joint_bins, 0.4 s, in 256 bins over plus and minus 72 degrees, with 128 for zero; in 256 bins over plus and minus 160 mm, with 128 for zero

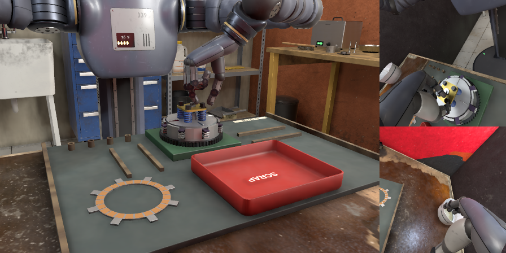R joints 107 70 -69 118 -103 106 -117, 461 -345 297, 0 0 -100, 92 -39 0, 96, tips 15 -12 123, 21 106 124, 4 106 125, -13 107 122, -28 104 102. L joints 92 36 -90 95 124 -73 -63, 461 60 112, 0 0 -100, 47 88 0, 6, tips 15 -31 125, 15 -62 125, 6 -44 74, -10 -40 66, -21 -40 59. Torso joints 527. Camera 1060 -232 268, -87 38 -31, 40 92 2

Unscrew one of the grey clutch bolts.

129 128 126 128 128 127 128 255 128 128 128 128 128 128 128 128 128 128 128 128 128 128 128 127 102 127 101 131 79 57 16 128 128 128 128 128 128 128 128 128 128 128 128 128 129 128 130
